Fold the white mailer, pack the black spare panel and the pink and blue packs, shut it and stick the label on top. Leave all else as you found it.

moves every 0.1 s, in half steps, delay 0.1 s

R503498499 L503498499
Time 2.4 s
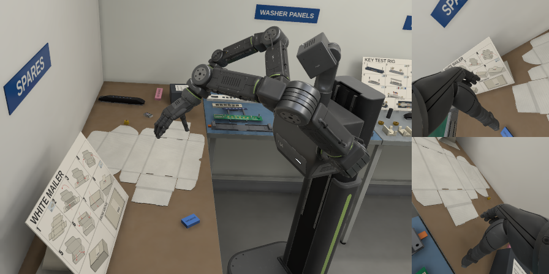C530 R508692679500600500408500462081t513490603i518589604m503590605r489590602l476588586e584611658 L485649513500600500592500538081t513510603i518411604m503410605r489410602l476412586e569601477

L503500502503500499500
L506508510508500498500
L510520527522498494500
L517534547541498489500e487518486
L525542570562494480500e484528479
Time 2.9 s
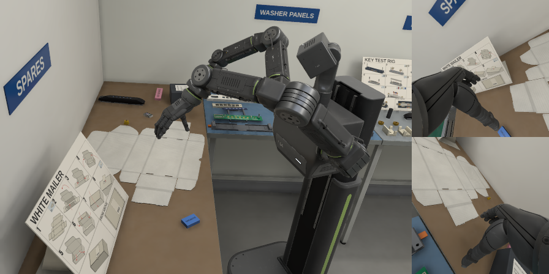C530 R508692679500600500408500462081t513490603i518589604m503590605r489590602l476588586e584611658 L485651515501600504592497538081t513510603i518411604m503410605r489410602l476412586e568602476

L530544591580490472500e481536473
L538536610598484466500e474550464
L542520623613476456500e473560459
L541494625628466447500e474570453
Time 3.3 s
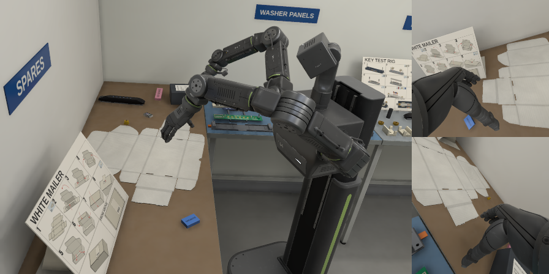C530 R508692679500600500408500462081t513490603i518589604m503590605r489590602l476588586e584611658 L490658530514589543588469536081t513510603i518411604m503410605r489410602l476412586e565607472

L533464616638456432500e474580448
L518436593646444418500e476590445
L496416560651436402500e480600442
L468410516653430387500e487610442
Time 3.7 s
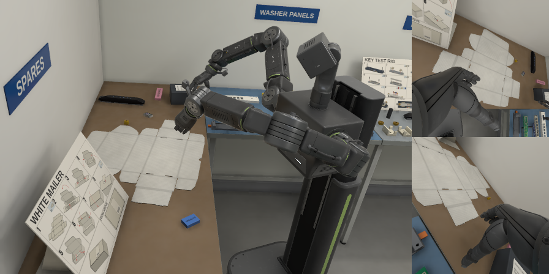C530 R508692679500600500408500462081t513490603i518589604m503590605r489590602l476588586e584611658 L496652552519528594561422511081t513510603i518411604m503410605r489410602l476412586e561619464

L439422470652426373500e493616443
L415452423646426358500e501622445
L403496389643428344500e508624449
L403550364640432333500e518626448
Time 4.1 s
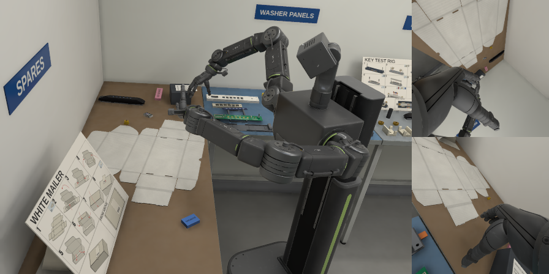C530 R508692679500600500408500462081t513490603i518589604m503590605r489590602l476588586e584611658 L486636551468450581506414449081t513510603i518411604m503410605r489410602l476412586e559636455

L414612344635430322500
L443674338631428308500e544626452
L490718349620430299500e554620455
L544726375603438310500e558606459
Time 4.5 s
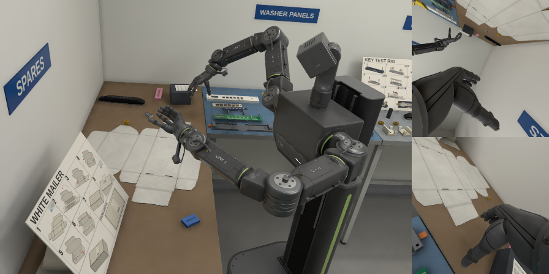C530 R508692679500600500408500462081t513490603i518589604m503590605r489590602l476588586e584611658 L468651526403482518484487402081t513510603i518411604m503410605r489410602l476412586e564656447

L585696401574446335500e558580464
L605652417547454363500e553556468
L611612428526460386500e545536473
L610586434515464402500e541528477
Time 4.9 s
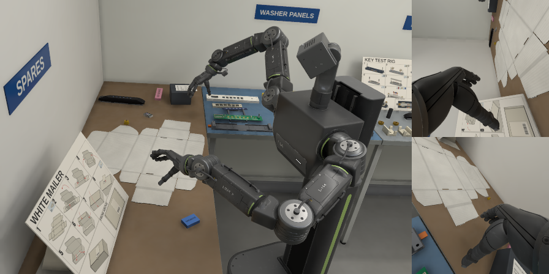C530 R508692679500600500408500462081t513490603i518589604m503590605r489590602l476588586e584611658 L478688506429571500530530409081t513510603i518411604m503410605r489410602l476412586e573671440

L604566440508468417500e536522481
L596550449503472430500e531522486
L584536458502478444500e525516489
L567524467500482456500e519510490
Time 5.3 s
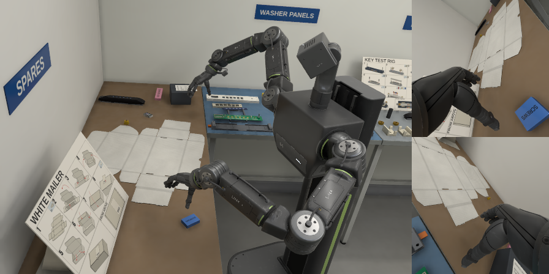C530 R508692679500600500408500462081t513490603i518589604m503590605r489590602l476588586e584611658 L496702496473596496558513420081t513510603i518411604m503410605r489410602l476412586e580675436

L548514477499488469500e510504494
L529508486499492481500
hold
hold
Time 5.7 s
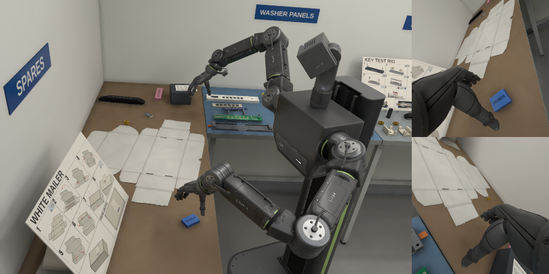C530 R508692679500600500408500462081t513490603i518589604m503590605r489590602l476588586e584611658 L506705491494600495566500425081t513510603i518411604m503410605r489410602l476412586e583677435

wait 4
L504498498
hold
hold
hold
L498526511502508492500t500498501i500502501m500502500r500502500l500501501
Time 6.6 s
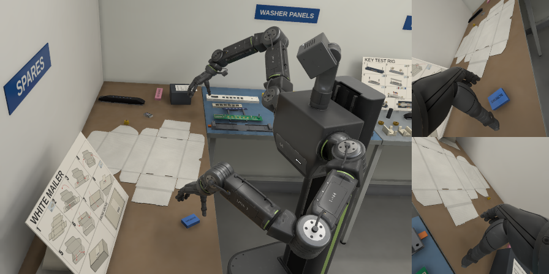C530 R508692679500600500408500462081t513490603i518589604m503590605r489590602l476588586e584611658 L507705491496600495566499425081t513510603i518411604m503410605r489410602l476412586e583677434

L494548522505514487500t500493501i500507501m500508500r500508500l500505503
L493548524505514487500t500489501i500512501m500512500r500512500l500509504
Lt500488500i500512500m500512500r500512500l501509504
Lt500496501i500501500m500501500r500505500l500505502
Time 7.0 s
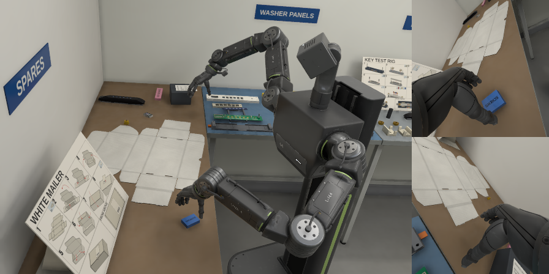C530 R508692679500600500408500462081t513490603i518589604m503590605r489590602l476588586e584611658 L506712494502600497561496421069t513502605i518421606m503420605r490420602l476419589e580679437

Lt500485500i500506500m500504500r500505500l500504502
Lt500497500i500503500m500504500
Lt500489499i500506500m500504500
Lt500503499i500501500
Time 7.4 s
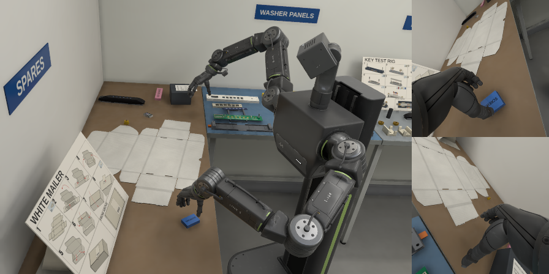C530 R508692679500600500408500462081t513490603i518589604m503590605r489590602l476588586e584611658 L506712494502600497561496421053t513492605i518427606m503425605r490426602l476424591e580680438

L502510497m500501500
L502530489500502500500i500499500
L503546488t500503500
L502552489
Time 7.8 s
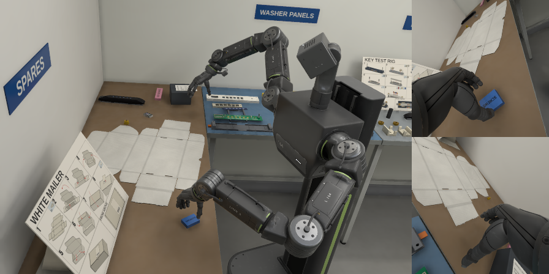C530 R508692679500600500408500462081t513490603i518589604m503590605r489590602l476588586e584611658 L506714494502600497561496421054t513493604i518428606m503426605r490426602l477424592e580680438

L502542497
L501526498
hold
hold
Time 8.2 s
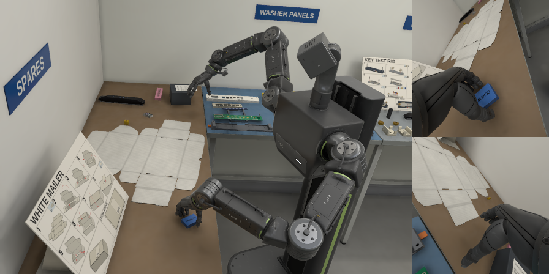C530 R508692679500600500408500462081t513490603i518589604m503590605r489590602l476588586e584611658 L506721493502600497560496420055t513495604i518427606m503427605r490426602l477424592e581683439

hold
Lt500496500i500502500m500503500r500503500l500503500
Lt500494500i500504500m500505500r500505500l500505500
Lm500505500r500505500
Lt500495500i500504500m500505500r500505500l500504500
Lt500496500i500504500m500505500r500505500l500505500
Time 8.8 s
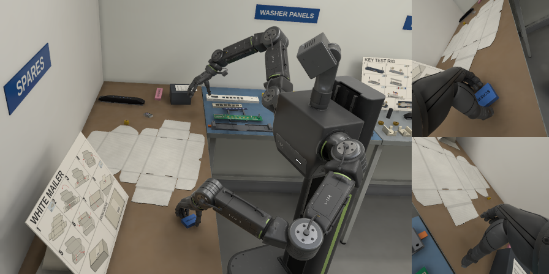C530 R508692679500600500408500462081t513490603i518589604m503590605r489590602l476588586e584611658 L506722493502600497560496420047t513490604i518430606m503431605r490431602l477429592e581684439

Lt500496500i500505500m500505500r500505500l500505500
Lt500496500i500505500m500505500r500505500l500505500
Lt500496500i500506500m500505500r500505500l500505500
Lt500496500i500506500m500505500r500505500l500505500
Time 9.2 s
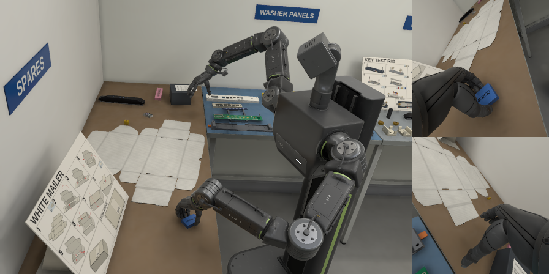C530 R508692679500600500408500462081t513490603i518589604m503590605r489590602l476588586e584611658 L506722493502600497560496420037t513485604i518436606m504437605r490437602l477435592e581684439

Lt500501500i500503500m500500499r500505500l500505500
Lt500495499i500502499m500501499r500504500l500504500
Lt500490498i500503499m500501499r500501500
Lt500485498i500505499m500503500r500501500
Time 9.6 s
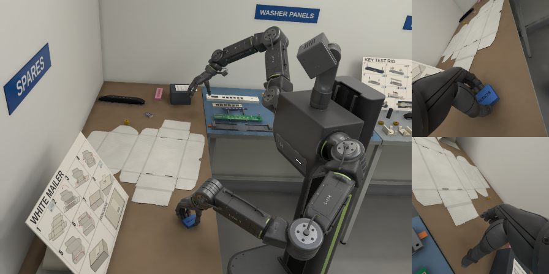C530 R508692679500600500408500462081t513490603i518589604m503590605r489590602l476588586e584611658 L506722493502600497560496420034t513486605i518439606m504439605r490441603l476441592e581684439

Lt500487498r500502499
L503498499i500507499m500504499l500501500
L503488499
L503474499
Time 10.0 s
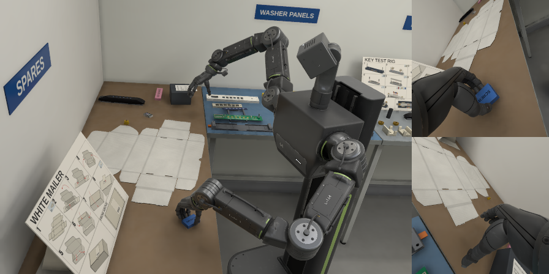C530 R508692679500600500408500462081t513490603i518589604m503590605r489590602l476588586e584611658 L506722493502600497560496420032t513483604i518439605m503439605r489441602l476442592e581684439

L503456499
L503446499
L501456498
L503474499
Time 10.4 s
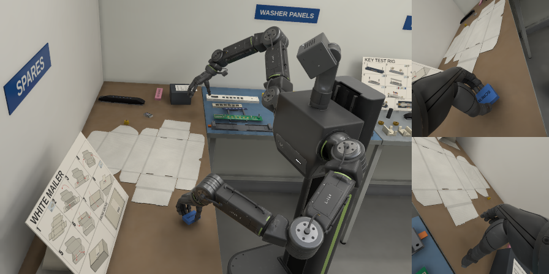C530 R508692679500600500408500462081t513490603i518589604m503590605r489590602l476588586e584611658 L506716493502600497560496420031t513483604i518439605m503440605r489441602l476443592e581681438

hold
hold
hold
L466500494500494500500
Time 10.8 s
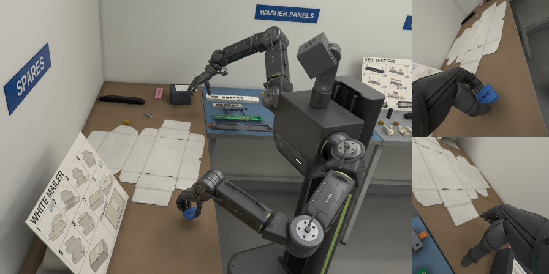C530 R508692679500600500408500462081t513490603i518589604m503590605r489590602l476588586e584611658 L506713493502600497560496420031t513483604i518439605m503440605r489441602l476443592e580680438

L430500490500488500500
L400502486500482500500
L391502486500480500500
L389500485499480502500
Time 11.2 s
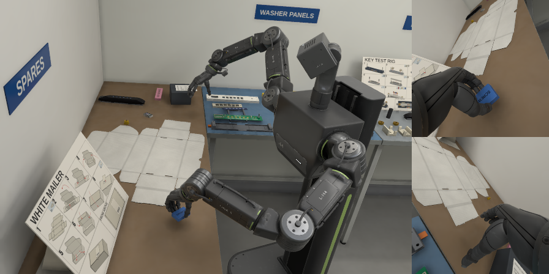C530 R508692679500600500408500462081t513490603i518589604m503590605r489590602l476588586e584611658 L494713491503600497565496424031t513483604i518439605m503440605r489441602l476443592e575679442

L393502485499480502500
L408516488499482502500t499489498
L427532490499486502500
L456542493
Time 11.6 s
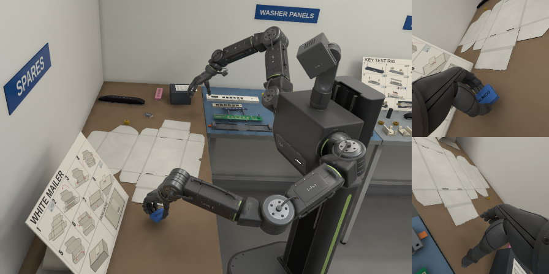C530 R508692679500600500408500462081t513490603i518589604m503590605r489590602l476588586e584611658 L477715490504600498573496432031t513483604i518440605m503440605r489441602l476443592e563676453

L478542494
L495530497
hold
hold
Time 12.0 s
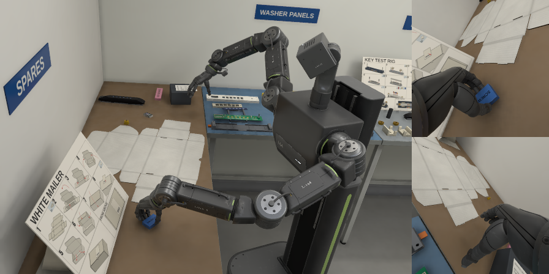C530 R508692679500600500408500462081t513490603i518589604m503590605r489590602l476588586e584611658 L473721489503600498575496434031t513483604i518440605m503440605r489441602l476443592e560677459

hold
hold
Lt500494499i500503500m500502500r500501500
Lt501500500i500500501m500501500r500501500
Lt500501500i500499500m500499500r500499500l500499500
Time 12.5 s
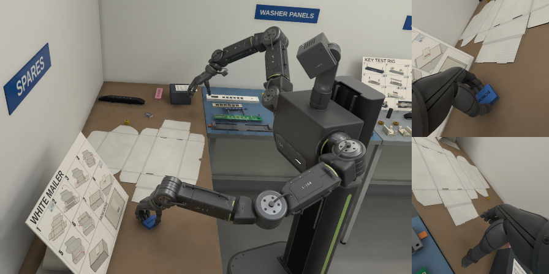C530 R508692679500600500408500462081t513490603i518589604m503590605r489590602l476588586e584611658 L473722489503600497575496434031t513483604i518439606m503440605r489441602l476443592e560678459

Lt500502500i500498500m500498500r500498500l500498500
Lt499502500i500498499m500497500r500497500l500497500
Lt500502500i500497500m500497500r500497500l500496500
Lt500503500i500495500m500496500r500493500l500491500
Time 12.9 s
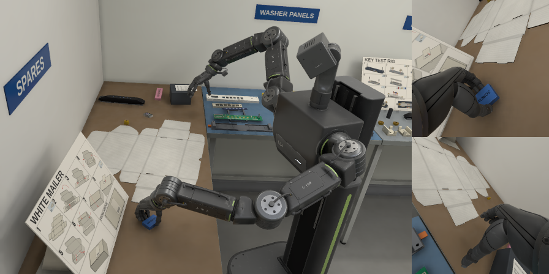C530 R508692679500600500408500462081t513490603i518589604m503590605r489590602l476588586e584611658 L473722489503600497575496434036t513486605i518437606m503437605r489439602l476441592e560678459

Li500496500m500496500l500490500
Ll501493500
hold
L503488499
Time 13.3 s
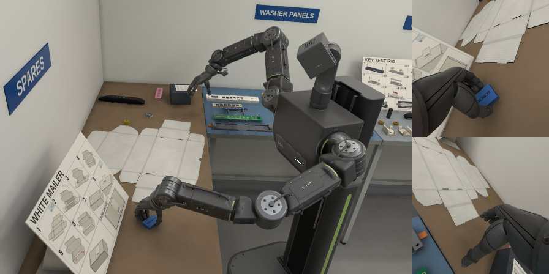C530 R508692679500600500408500462081t513490603i518589604m503590605r489590602l476588586e584611658 L473722489503600497575496434043t513488604i518433606m503433605r489433602l476431592e560678459

L503468499e500482493
L503440499e498468487
L503414499
L503414499
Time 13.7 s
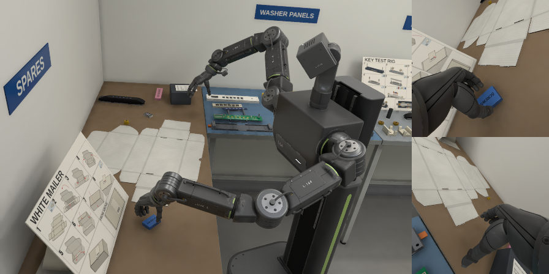C530 R508692679500600500408500462081t513490603i518589604m503590605r489590602l476588586e584611658 L473716489503600497575496434043t513488604i518433606m503433605r489432602l477430592e560675458

L503442499
hold
L503492499
hold
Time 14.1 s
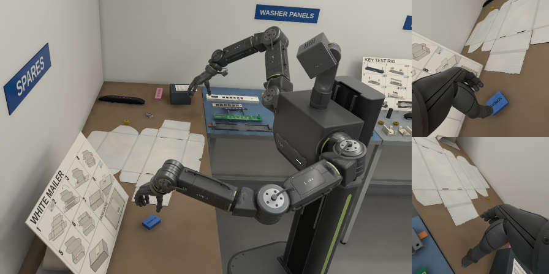C530 R508692679500600500408500462081t513490603i518589604m503590605r489590602l476588586e584611658 L473707489503600497575496434043t513488604i518433606m503433605r489432602l477430592e559670457

hold
B499498496
B497493483
B493485465
B489478448
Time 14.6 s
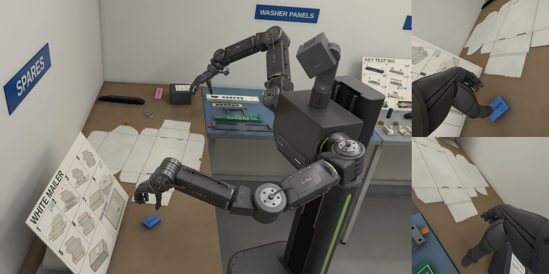C530 R510691681500600500407500463081t513490603i518589604m503590605r489590602l476588586e586611660 L472707492503600498574496432043t513488604i518433606m503433605r489432602l477430592e557670459

B486472437
B485470432
B485471433
B487474440
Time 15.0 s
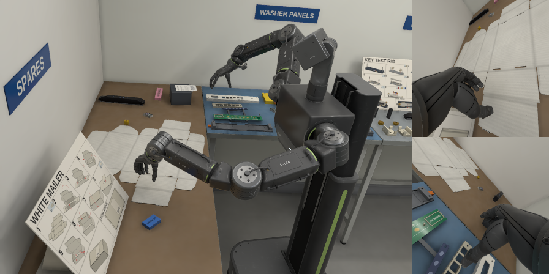C530 R539692714500600499402500482081t513490603i518589604m503590605r489590602l476588586e606611675 L465706535502600497559496420043t513488604i518433606m503433605r489432602l477430592e544670482

L502500492502498501500 B490479452
L501500494 B493487468
hold
hold
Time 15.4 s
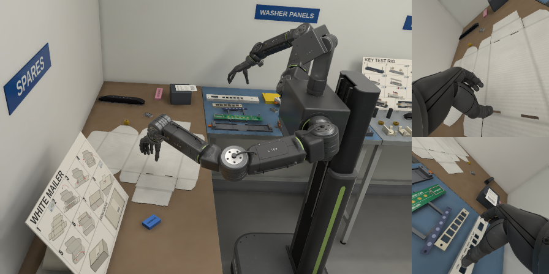C530 R559692731500600499400500493081t513490603i518589604m503590605r489590602l476588586e624611685 L465707562502600496550496413043t513488604i518433606m503433605r489432602l477430592e536671503

hold
hold
hold
hold
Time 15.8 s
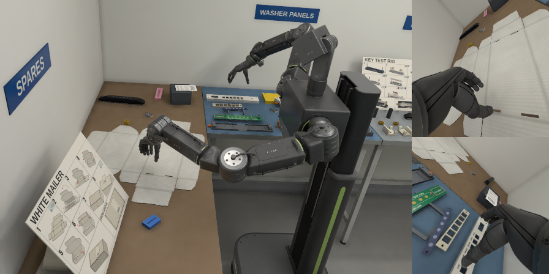C530 R559691729500600500400500494081t513490603i518589604m503590605r489590602l476588586e625611685 L465707561502600497550497413043t513488604i518433606m503433605r489432602l477430592e536671503

hold
hold
hold
hold
